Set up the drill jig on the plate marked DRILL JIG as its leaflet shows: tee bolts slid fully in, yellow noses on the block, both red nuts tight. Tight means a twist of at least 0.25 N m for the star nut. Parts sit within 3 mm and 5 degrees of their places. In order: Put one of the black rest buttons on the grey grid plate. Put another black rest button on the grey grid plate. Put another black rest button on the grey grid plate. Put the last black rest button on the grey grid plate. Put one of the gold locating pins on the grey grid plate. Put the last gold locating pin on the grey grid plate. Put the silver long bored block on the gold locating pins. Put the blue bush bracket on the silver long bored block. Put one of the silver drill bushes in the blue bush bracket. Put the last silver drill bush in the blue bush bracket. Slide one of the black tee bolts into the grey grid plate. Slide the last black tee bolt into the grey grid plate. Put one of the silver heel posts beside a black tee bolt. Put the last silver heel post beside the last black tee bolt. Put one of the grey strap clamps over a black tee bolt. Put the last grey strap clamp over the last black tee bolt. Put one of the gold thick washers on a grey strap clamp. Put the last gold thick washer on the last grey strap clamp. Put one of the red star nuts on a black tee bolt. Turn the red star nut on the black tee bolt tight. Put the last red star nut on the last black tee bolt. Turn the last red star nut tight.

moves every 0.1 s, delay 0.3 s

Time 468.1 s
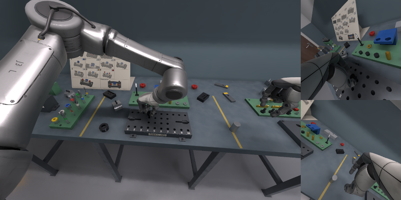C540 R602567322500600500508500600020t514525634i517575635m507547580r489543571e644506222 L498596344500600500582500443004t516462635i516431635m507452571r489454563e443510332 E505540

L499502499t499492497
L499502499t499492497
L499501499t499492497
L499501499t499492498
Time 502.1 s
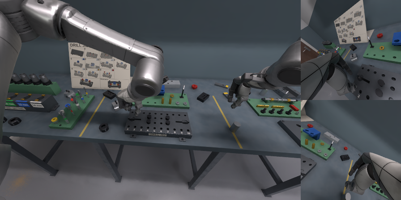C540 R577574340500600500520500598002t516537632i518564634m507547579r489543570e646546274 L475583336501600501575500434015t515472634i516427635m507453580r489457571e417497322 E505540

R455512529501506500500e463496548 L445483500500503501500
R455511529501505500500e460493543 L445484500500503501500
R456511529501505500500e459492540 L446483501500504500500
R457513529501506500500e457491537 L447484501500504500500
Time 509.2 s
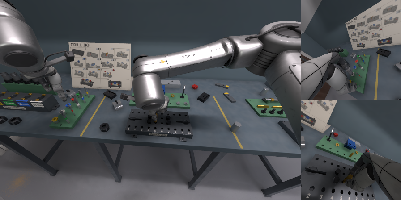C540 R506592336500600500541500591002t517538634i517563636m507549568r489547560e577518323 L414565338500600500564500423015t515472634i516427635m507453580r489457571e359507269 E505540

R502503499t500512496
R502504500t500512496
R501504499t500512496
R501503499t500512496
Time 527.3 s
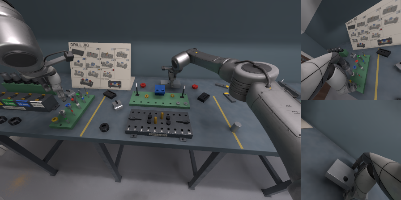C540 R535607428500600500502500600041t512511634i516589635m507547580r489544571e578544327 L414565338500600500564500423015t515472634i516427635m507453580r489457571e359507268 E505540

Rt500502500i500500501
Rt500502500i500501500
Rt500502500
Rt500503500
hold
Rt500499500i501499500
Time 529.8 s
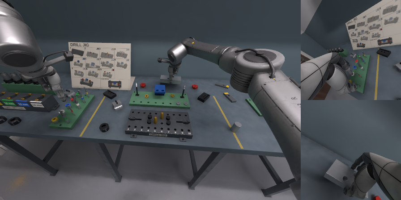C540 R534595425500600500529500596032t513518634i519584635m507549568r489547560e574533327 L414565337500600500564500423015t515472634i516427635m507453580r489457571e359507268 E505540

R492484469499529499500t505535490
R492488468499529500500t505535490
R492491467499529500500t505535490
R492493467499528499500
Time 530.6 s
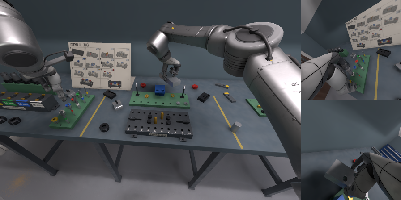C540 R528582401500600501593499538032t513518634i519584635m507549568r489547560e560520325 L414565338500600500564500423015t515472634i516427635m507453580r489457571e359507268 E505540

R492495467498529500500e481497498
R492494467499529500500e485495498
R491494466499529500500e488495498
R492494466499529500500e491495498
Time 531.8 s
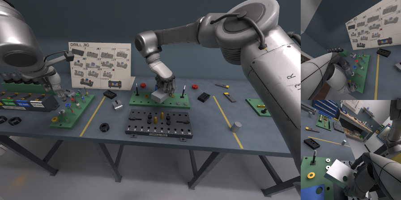C540 R516579363501600502568501427032t513518634i519584635m507549568r489547560e554510322 L414565338500600500564500423015t515472634i516427635m507453580r489457571e359507268 E505540

R492501467499529501500t508535490
R492506469499529501500t508535490
R494512474499526501500t508535490
R497518483499519502500t508535490
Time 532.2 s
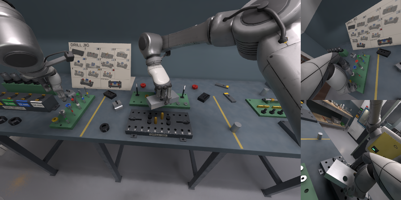C540 R512580350501600501532500405032t513518634i519584635m507549568r489547560e562507321 L414565338500600500564500423015t515472634i516427635m507453580r489457571e359507268 E505540

R499516491499512502500t509535490
R500507496t509535490
R500499498t509535490
Rt509535490
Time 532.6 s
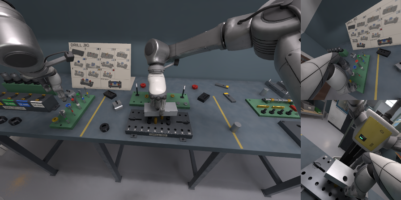C540 R509587339501600501495501400032t513519634i519584635m507549568r489547560e572508321 L414565338500600500564500423015t515472634i516427635m507453580r489457571e359507269 E505540

Rt509535490
Rt509535490i501464489
R501498499500501500500t509535490
R500500500501502499500t510535490i503465490
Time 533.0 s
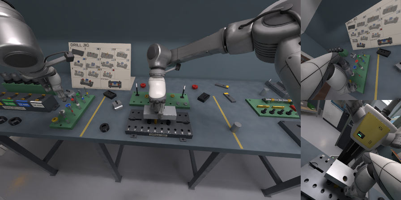C540 R509588339500600500492500400032t513519634i519584635m507549568r489547560e573508320 L414565338500600500564500423015t515472634i516427635m507453580r489457571e359507268 E505540

R500502501502504498500t510536490
R500502500t509536490
R501503499t509535490
R501503499t509535490
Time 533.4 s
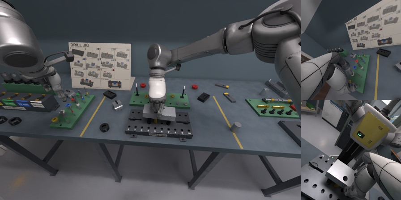C540 R509588339501600500491500400032t513518634i514584635m507549568r489547560e573508320 L414565338500600500564500423015t515472634i516427635m507453580r489457571e359507268 E505540

R501503499t509535490
R501503499t509535490
R501503498t509535490
R501503498t509535490
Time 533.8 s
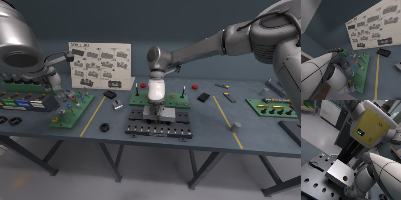C540 R509591340502600501488502401032t513518634i516584635m507549568r489547560e572510321 L414565338500600500564500423015t515472634i516427635m507453580r489457571e359507268 E505540

R501503498t509535490
R501503499t509535490
R501503499t509535490
R501503499t509535490
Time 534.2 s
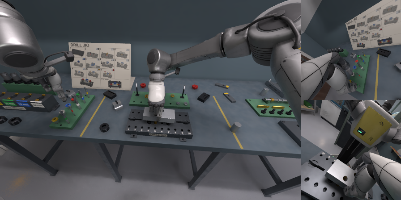C540 R509593340502600501488502401032t513518634i516584635m507549568r489547560e572511322 L414565338500600500564500423015t515472634i516427635m507453580r489457571e359507268 E505540

R501503498t509535490
R500502498t508535490
Rt508535490
Rt508535490
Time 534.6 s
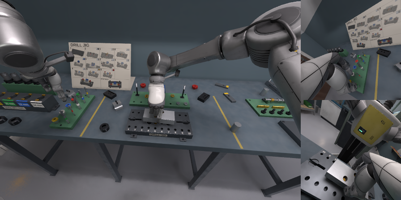C540 R509596340502600501488502401032t513518634i516584635m507549568r489547560e572512322 L414565338500600500564500423015t515472634i516427635m507453580r489457571e359507268 E505540

R501499499t508535490
R501497499t508535490
Rt508535490
Rt508535490
Rt508535490
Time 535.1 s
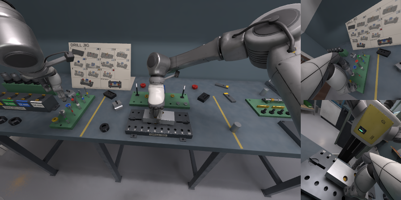C540 R509596340502600501489501401032t513518634i516584635m507549568r489547560e572513322 L414565338500600500564500423015t515472634i516427635m507453580r489457571e359507268 E505540

Rt508535490
R501500499t504518497i501482497
Rt500500499i500499500
Rt500499500i500501500
R500499499
Rt500500501i500501500
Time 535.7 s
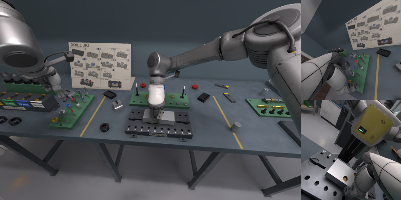C540 R509596340502600501488501401033t513518634i516584635m507549568r489547560e572513322 L414565338500600500564500423015t515472634i516427635m507453580r489457571e359507268 E505540

Rt500499500
Rt499496500i500504500m500500501r500500501
Rt499493499i500508500m500499506r500498505
Rt499495500i500506500r500499505
Rt500498500i501502500m500500506r500499506
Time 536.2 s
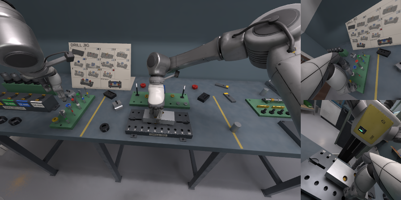C540 R509596340502600501488502401036t513515634i516587635m507549568r489547560e572513322 L414565338500600500564500423015t515472634i516427635m507453580r489457571e359507269 E505540

Rt500501500i500498500m500500506r500499506
Rm500499506
Rr501499504
Ri500499500
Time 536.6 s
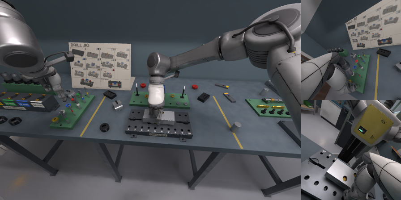C540 R509596340502600501488502401045t512510634i516593635m507548574r489545566e572513322 L414565338500600500564500423015t515472634i516427635m507453580r489457571e359507269 E505540

R501494498m500500501r500499501
R501485498
R502478505500505500500
R503478515500515500500
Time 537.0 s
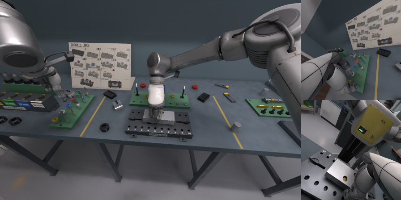C540 R509596340502600501488502401042t512511634i516591635m507547580r490544571e572512322 L414565338500600500564500423015t515472634i516427635m507453580r489457571e359507269 E505540

R504482525500522500500t499496500i500504500
R504488530500526500500
R504492533500528501500
R504495533501528501500t500499500
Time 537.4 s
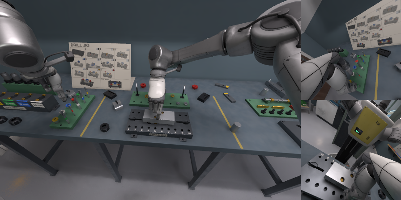C540 R510588344502600501475502403042t512511634i516591635m507547580r489543571e575510321 L414565338500600500564500423015t515472634i516427635m507453580r489457571e359507269 E505540

R504496533501528501500
R504496533501528501500e504505501
R504496534501529501500
R504497534501529500500
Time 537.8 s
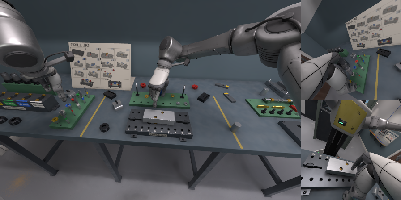C540 R510585356502600500443501418048t511507634i516594635m507547580r489543571e578512321 L414565338500600500564500423015t515472634i516427635m507453580r489457571e359507268 E505540

R504497534501528500500
R504498533501528501500
R504498533502528501500
R505498534502529500500
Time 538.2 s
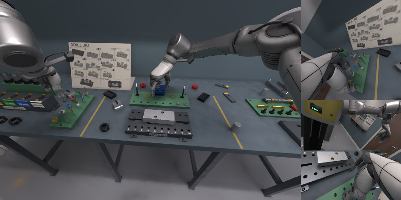C540 R512583373502600498412501453047t511507634i516594635m507547580r489543571e580514321 L414565338500600500564500423015t515472634i516427635m507453580r489457571e359507268 E505540

R504499531502526500500
R503502527502520501500
R502504518501513501500
R502502508501506500500
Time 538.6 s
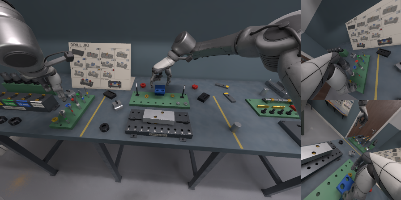C540 R513583388501600498400501492047t511507634i516594635m507547580r489543571e580515322 L414565338500600500564500423015t515472634i516427635m507453580r489457571e359507268 E505540

hold
hold
hold
R500506499
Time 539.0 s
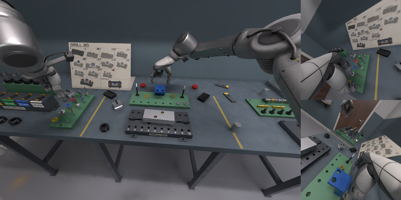C540 R514584395500600499400501508047t511507634i516594635m507547580r489543571e579516322 L414565338500600500564500423015t515472634i516427635m507453580r489457571e359507268 E505540

R500513499501500500500
R500518498
R501517498501500501500
R501514498
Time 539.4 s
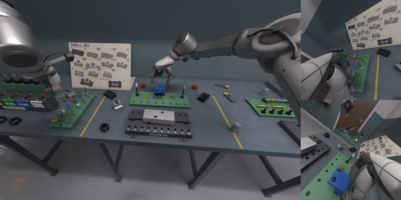C540 R514585395501600500400501508047t511507634i516594635m507547580r489543571e579517322 L414565338500600500564500423015t515472634i516427635m507453580r489457571e359507268 E505540

R501510499
R501505499
hold
hold
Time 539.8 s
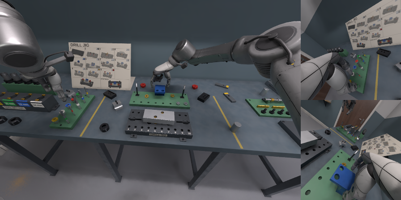C540 R513593394500600501400500508047t511507634i516594635m507547580r489543571e581521323 L414565338500600500564500423015t515472634i516427635m507453580r489457571e359507268 E505540

Rt500502500i500496500
R501499498t500504500i500495500
Ri500495500
Rt500504500i500495500
Rt500503500i500495500
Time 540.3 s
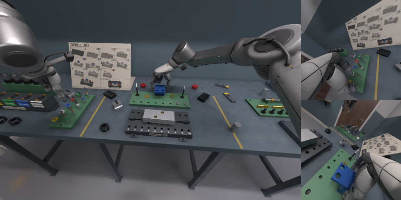C540 R513594395500600501400500508046t512508634i516593635m507547580r489543571e581521323 L414565338500600500564500423015t515472634i516427635m507453580r489457571e359507268 E505540

Rt500503500i500495500
Ri500495500
Rt500502500i501496500
Rt501514499i502485498m500500497r500501498
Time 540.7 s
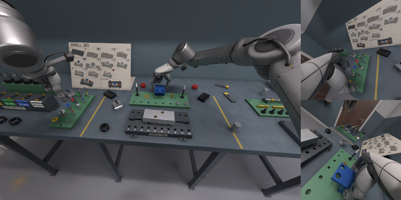C540 R513594394500600501400500508038t512512634i516586635m507547580r489543571e581521323 L414565338500600500564500423015t515472634i516427635m507453580r489457571e359507268 E505540

Rt502525496i503475495r500500497
Rt502528495i503472494m500500496r500500497
Rt502529494i503471493m500500497r500500497
Rt502529495m500500497r500500497
Rt502528495i503470493m500500497r500500497
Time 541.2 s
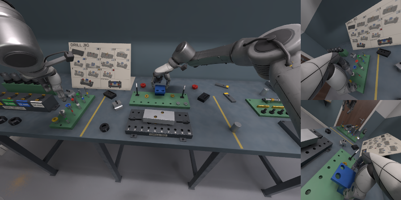C540 R513594394500600501400500508036t513514634i517584635m507547578r489544570e581521323 L414565338500600500564500423015t515472634i516427635m507453580r489457571e359507268 E505540

Rt502528495m500500497r500501497
R501496499t502529494m500500497r500501497
R501492499t502529494m500500497r500501497
R501486499t502529494i502471493m500500497r500501497
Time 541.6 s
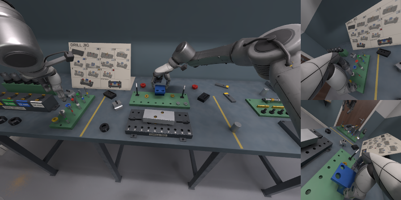C540 R513594394500600501400500508035t513514634i517584635m507547574r489544566e581521323 L414565338500600500564500423015t515472634i516427635m507453580r489457571e359507268 E505540

R501480498t502529494m500501497e494489499
R500478488t502529494r500501498e500483496
R498482471t502529494r500501499
R497487457t502529494m500501499
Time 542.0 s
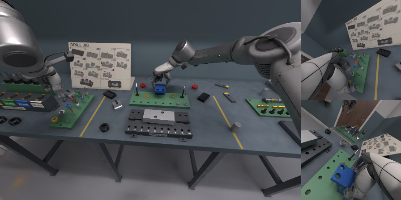C540 R514590394500600501400500508035t513514634i516584635m507547570r489545561e580518322 L414565338500600500564500423015t515472634i516427635m507453580r489457571e359507268 E505540

R497489450t502529494
R497490447499500500500t502529494
R496491446t502529494i504471493
R496492447t502529494
